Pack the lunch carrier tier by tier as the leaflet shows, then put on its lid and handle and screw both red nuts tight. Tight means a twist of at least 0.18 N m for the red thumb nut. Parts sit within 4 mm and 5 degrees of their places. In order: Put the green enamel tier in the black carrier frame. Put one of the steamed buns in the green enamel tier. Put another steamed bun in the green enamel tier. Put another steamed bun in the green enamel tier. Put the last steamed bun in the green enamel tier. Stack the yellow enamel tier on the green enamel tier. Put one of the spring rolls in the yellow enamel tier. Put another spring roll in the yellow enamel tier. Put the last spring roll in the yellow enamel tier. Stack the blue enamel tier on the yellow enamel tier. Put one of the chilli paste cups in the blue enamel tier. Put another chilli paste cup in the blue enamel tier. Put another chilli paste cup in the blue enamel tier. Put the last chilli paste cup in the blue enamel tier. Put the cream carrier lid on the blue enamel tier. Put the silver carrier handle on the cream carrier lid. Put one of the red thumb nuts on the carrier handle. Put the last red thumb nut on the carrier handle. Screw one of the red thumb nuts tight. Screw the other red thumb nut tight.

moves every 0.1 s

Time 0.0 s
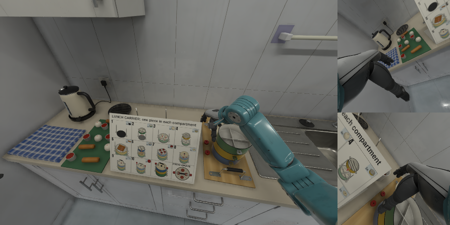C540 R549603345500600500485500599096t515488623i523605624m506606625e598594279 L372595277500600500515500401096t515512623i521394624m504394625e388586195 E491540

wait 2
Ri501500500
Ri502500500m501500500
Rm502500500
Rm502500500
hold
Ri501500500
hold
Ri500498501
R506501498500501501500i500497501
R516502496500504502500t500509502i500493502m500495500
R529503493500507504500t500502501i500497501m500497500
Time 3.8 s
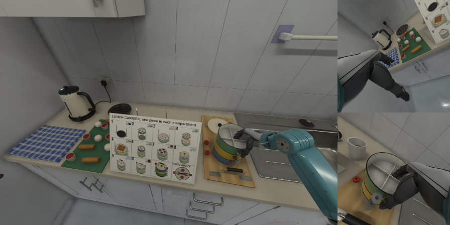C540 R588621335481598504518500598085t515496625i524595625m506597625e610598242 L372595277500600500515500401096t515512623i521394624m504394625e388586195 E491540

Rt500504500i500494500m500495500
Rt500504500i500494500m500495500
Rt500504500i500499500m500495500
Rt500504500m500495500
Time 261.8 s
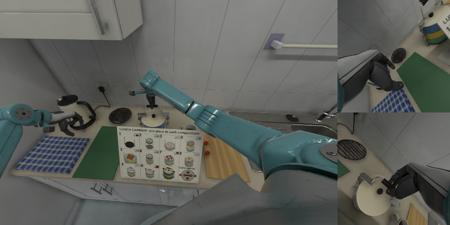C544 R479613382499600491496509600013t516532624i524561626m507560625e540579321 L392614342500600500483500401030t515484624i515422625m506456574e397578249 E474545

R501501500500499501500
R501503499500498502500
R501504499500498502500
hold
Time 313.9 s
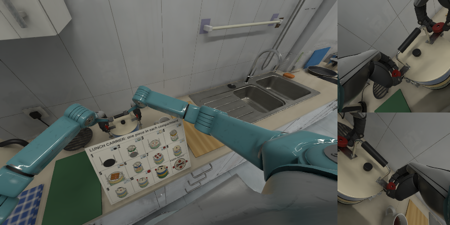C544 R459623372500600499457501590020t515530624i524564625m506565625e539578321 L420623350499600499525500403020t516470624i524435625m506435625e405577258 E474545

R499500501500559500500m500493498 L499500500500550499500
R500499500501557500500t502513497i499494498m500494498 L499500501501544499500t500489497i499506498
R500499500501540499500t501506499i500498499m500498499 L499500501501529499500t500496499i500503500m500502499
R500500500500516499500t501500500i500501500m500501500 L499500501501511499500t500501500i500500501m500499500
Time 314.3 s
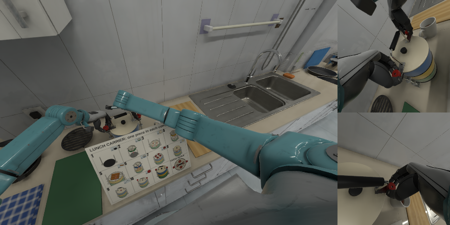C544 R459623372500600500521500598021t514529624i524564625m506565625e521576315 L420623350500600500473500404021t517471624i524435625m506435625e400573256 E474545

R500500500500485499500t500499500i500502500m500501500e515503507 L500500501500489500500i500499500m500498500
R500500500500460500500t501498500i500502500m500502500 L500501501499471500500t499501500i500498500m500498500
R501500500500446500500i500502500m500502500 L501501500499458500500t499501500i500497500m500497500
R501501500500442500500 L501500500500451500500i500498500m500498500
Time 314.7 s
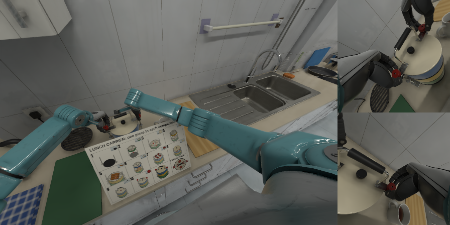C544 R459623372500600500466500594026t516526624i524567625m506568625e533578319 L420623350500600499516499401025t516473624i524432625m506432625e401575256 E474545

R501500500500443500500i500501500m499500500e535493515 L500499501501447501500t500501500
R501500500499446500500t499501499i500499500m500498500 L500500501501445501500t499501500i500501500m500500501
R501500501499451500500i500499500 L500499501500443501500m500501501
R500500501499456501500t500501500i500500501m501500500 L501499501500443500500m501500500e548489533
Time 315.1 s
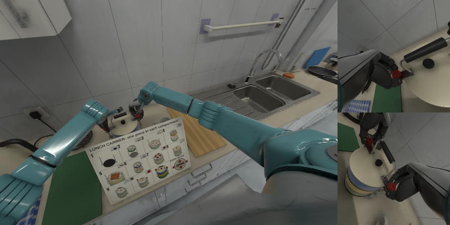C544 R459623372501600500412501547024t515527624i524566625m506566625e542575324 L420623350501600500582499442027t516474624i524432625m506432626e414577264 E474545

R500499501500470502500t500499500i500501500 L501499500500458501500i500502500m500502500
Rt501505499i500497499m500498499 Lt500495499m500502499
R499500499500508500500t501512497i499494498m500494498 L500500499500511501500t499500500i500501500m500501500
R499500500499527500500t501515496i499493498m500493498 L500500500500538500500t500499500m500501500
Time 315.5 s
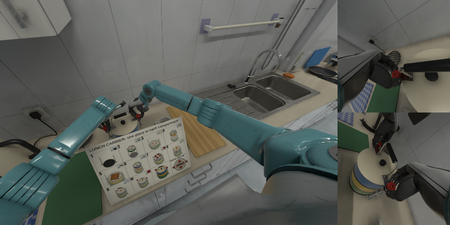C544 R459623372500600500408500539020t515529623i524565625m507565624e541573324 L420623350500600500588500452024t515473624i524434625m506433625e422575269 E474545

R499500499500541500500e503513494 L499501499499554500500t500496499i500503499m500503499
R499500500500549500500i499494499 L500500499499558500500t501490498i500506499m500505499
R499499500500554500500t503513497 L500500499500557500500t501485496i499507498m500507498e462495476
R499499500500557500500m499494498 L499500500500556499500
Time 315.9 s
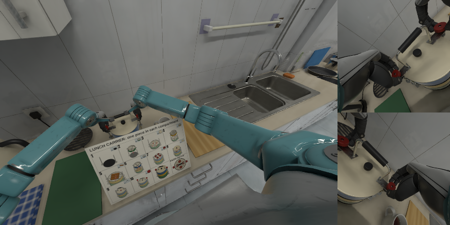C544 R459623372500600499455501589020t514530623i523565625m507565624e539578321 L420623350499600499527500404019t517470624i524436625m506435625e405577258 E474545

R499500501501559500500 L499500500500551499500i499507498m500507497
R499500501501559500500t503512497m499495498 L499500500501545499500t500488497m500507498
R500499500501542499500t501506498i500498499m500498499 L499499501501530499500t500495499i500503499m500503499
R500499500501519499500t500501500i500501500m501501500 Lt500501500i500499500m500499500
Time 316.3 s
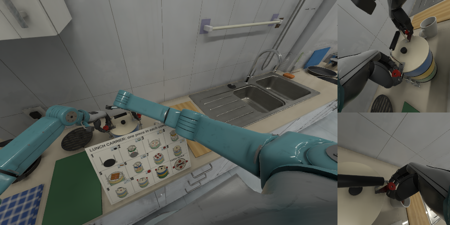C544 R459623372500600500521500598020t513529624i524565625m506565624e522576315 L420623350500600500474500403020t517471624i524436625m507435625e400573256 E474545

R500500500500488499500t500499500i500502500m501502500 L500500501500492500500
R500500500500462500500t501499500i500502500m500502500 L500500500500474500500t499501500i500498500m500498500
R500500500500447500500t501499500i500502500m500502500e549509517 L500500500500459500500i500498500m500498500
R501500500500442500500 L500500500500451500500t500501500
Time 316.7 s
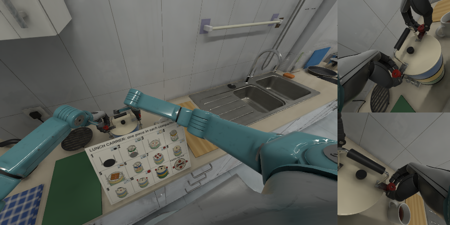C544 R459623372500600500468500595025t514527624i523567625m506567624e532579318 L420623350500600500515500401024t516473624i524433625m507433625e401575256 E474545

R501500500500443500500 L500500501500447500500t500500499
R501501500500446500500t500499500m500501501 L501500501500445500500t500498500i499502500m500501500
R501500501499451501500t501500500m500500501 L501500501500443500500e540498528
R501499502499456501500 L501500501500443501500i500501500
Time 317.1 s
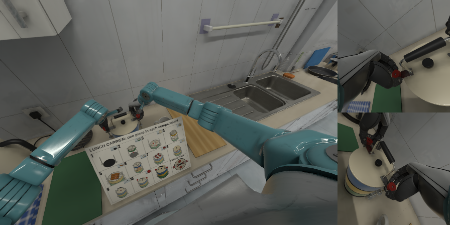C544 R459623372501600500412501548026t515526624i523568625m507568625e542576323 L420623350501600500581499441024t516473624i523434625m507433625e413577264 E474545

R500499501500469501500 L500499500500457502500t501498500m500501500
R499499500500486501500 L501499499500479501500t501497499
Lt502497499
R499500500 Lt502496499
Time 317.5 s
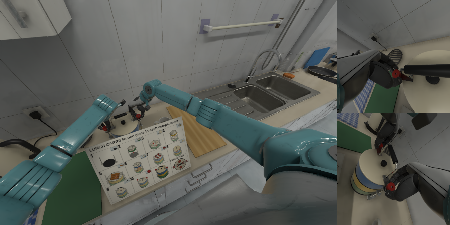C544 R459623372500600500404500529026t515526624i523568625m507568625e540573324 L420623350500600501594500466023t516473624i524434625m507434625e424574270 E474545

hold
Rt500499500i500498500m500496500 Lt499500500i500502500m500502500
R500500500500499500500i500496500 L500500500500499500500t499496500i500501500
R499500500500503500500t500501500i500501500m500499500 L499500500500504500500t500491498i499504499m500504499
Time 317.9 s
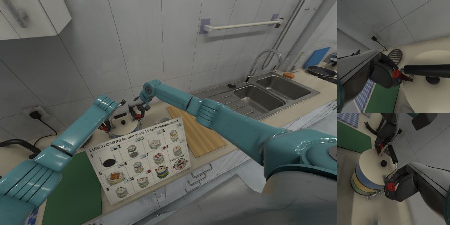C544 R459623372500600500404500529025t515525624i523565625m506565626e540573324 L420623350500600500594500466022t515472624i524435625m507435625e424574270 E474545

R500500500500517500500t500506499i500499500m500498499 L500500501499525500500t501484495i499506498m499506497
R500501500500533499500t501513498i500497499m500496498 L499501500500546500500e458509474
R499501499500543500500t501517496i499493498m500493497 L499500500500555500500t501485496i499507498m500506498
R498500499500549500500 L499500500500556499500
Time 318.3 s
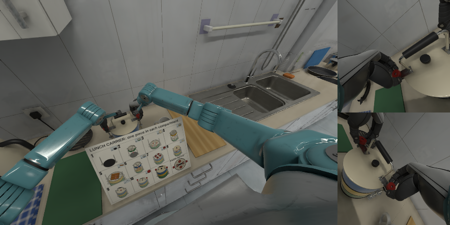C544 R459623372500600500429500570020t514529624i523564625m507564625e542576323 L420623350499600500557500418019t516471624i523435625m506437624e411577262 E474545

R499500500500554500500t502515496i499494499m499492497 L500500500500556499500
R499500500500557500500t503514496m499491497 L500500500500554499500
R499500500501558500500 L500500500500549499500
R499500500501555500500t502511497i500496499m500494498e449487484 L500500500501541499500t501489497i500506499m500504498
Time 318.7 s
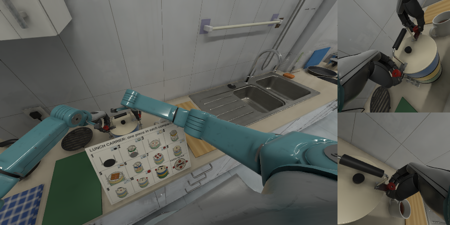C544 R459623372500600500501500600020t514529624i523563625m506564625e529578318 L420623350500600499488499401019t516470624i523435625m507437625e401574256 E474545

R499500500501536500500t501504499i500499499m500498499 L500500500501525499500t500496499i500502499m500502499
R500500500500510499500t500499500i500501500m500501500 L500500500500507500500t500501500i500499500m500499500
R500500500500479499500i500502500m500501500 L501500500500486500500t500501500m500499500
R500500500500456500500t501498500i500502500m500502500 L501500500500469500500t500502500i500498500m500498500
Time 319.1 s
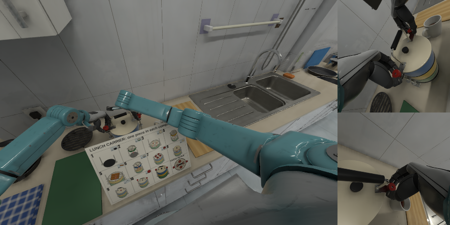C544 R459623372500600500501500600023t514527624i523565625m506566625e524576316 L420623350500600500487500401023t516472624i524434625m507435625e400573256 E474545

R501500499500444500500i500503500m500502500 L501500500500456500500i500498500m500498500
R501500500500442500500t500499500i500502500m500502500e543499516 L501500500500450500500t500501500e516507510
R500500500499444500500 L500500501500446500500t500501500
R500500500499447500500t501500500 L499500501500444501500t499501500i500501500m500499500
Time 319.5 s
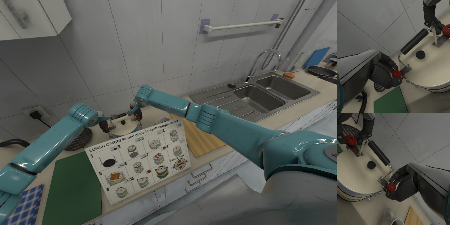C544 R459623372501600500429501571027t514526624i523567625m506568625e540577322 L420623350501600500556499417026t516474624i524432625m507433625e406576259 E474545

R500500500500452501500 L500500500500443501500t499500500m500500501
R501499501500458501500t501502500m500498500 L500499500500445501500t500501500m500502500
R500499501500473501500t500504500i500497500m500496500 L501499500500463501500i500504500m500504500
R499499500499491501500t500504500m500496500 L501500499499487501500t500498500i500500501m500501499
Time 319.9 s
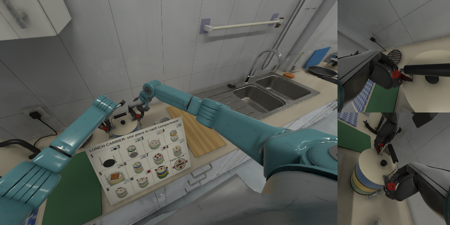C544 R459623372500600500404500529023t515527624i524566625m506566625e540573324 L420623350501600501594500465025t515475624i524435625m507434625e423575269 E474545

R499500500499513500500t500499500i500497501 L499501499499517501500t500492499i500502500m500502499e482503491
R500500500500530500500t501505499i500501500m500498499 L500501499500542500500t501487497i499504499m499505498
R500500499500543500500t501511497i500498499m500495498 L500501499500555500500t501486496i499506498m499506498
R500500500500550500500t502516496i499495498m500493497e492514489 L499500499500559500500m500506498
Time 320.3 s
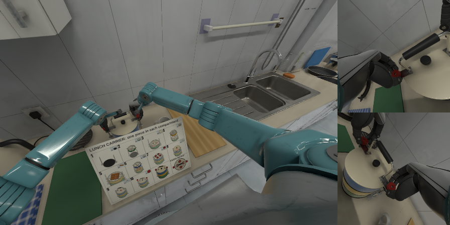C544 R459623372500600499427501568021t514529624i524565625m507565625e542575324 L420623350500600500559500420019t517470624i523435625m506435625e411577262 E474545

R499500500500555500500 L499500500500558500500t499487496i499506498m500507497
R499500500501557500500t502514496i499493498m499492497 L499500500500555499500
R499500500501559500500 L499500500500549499500m500508498
R499500500501556500500t502511497i499495499m500494498e448486485 L499499500501542499500t499490498i500505499m500506499
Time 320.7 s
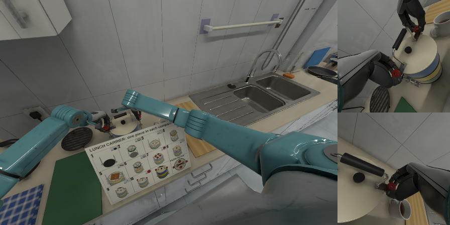C544 R459624372499600499499501600019t514530624i524564625m506564625e529579318 L420624350500600499489499401019t517470623i523435625m506435625e401574256 E474545

R499499500501538499500t501504499i500498499m500498499 L499499500501527500500t500496499i500502499m500502499
R500499500500513499500t501500500i500501500m501501500 L500500501500510500500t500501500i500499500m500500499
R500499500500482500500t501499500i500502500m500502500 L500500501500488500500t500501500m500499500
R500500500500458500500t501498500i500502500m500502500 L500500500500470500500t500501500i500498500m500498500
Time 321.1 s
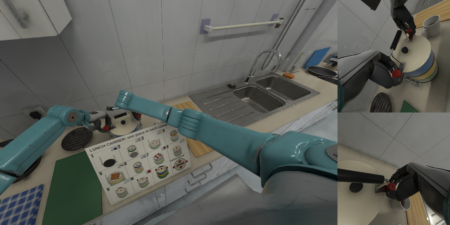C544 R459623372500600500503500600024t515527624i524566625m507566625e523576316 L420624350500600500486500401023t517472624i524434625m506434625e400573256 E474545

R500500500500445500500i500502500m500502500e549507518 L500500500500457500500
R501501500500442499500i500501500 L500500500500450500500
R501500500500444500500 L500500501501446500500e524506516
R500499500499447500500t500499501i500500501 L501499501501445500500t498502501m500500501
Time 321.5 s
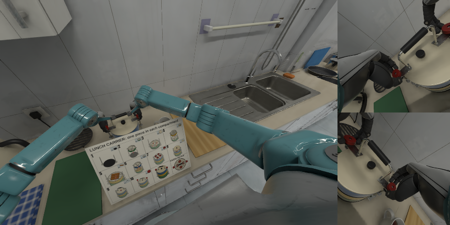C544 R459624372501600500431500572026t515526624i524567625m507568625e540577322 L419624350501600500554500416025t517472624i524432625m506432625e406576259 E474545

R500499501499452501500t500500501m500499500 L501499501500444501500
R500500501499457501500t500501500m500498500 L501500501500444501500
R500499502500472501500t500502500i500499500m500499500 L501500500500460501500i500503501m500504500
Rt501507498i500496499m500497499
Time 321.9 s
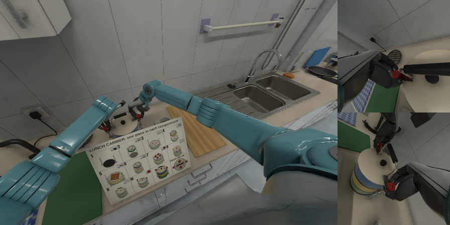C544 R459623372500600500405500530025t515526625i524567626m507567625e540572324 L420624350500600501594500465025t515474625i524434626m506434626e422574269 E474545

R499500499500510500500t501513497i499494498m500495498 L499500499499514500500t501497499i500501500m500501499
R499500499499528500500t502517495i499492498m499493497 L500500500499541500500t501492498i500500499m500502499e461508477
R499500499500542500500 L500501499500555500500t501488497i500502498m500504498
R498500499500550500500e493515490 L499501499500558500500t501483496i499505499m500506498
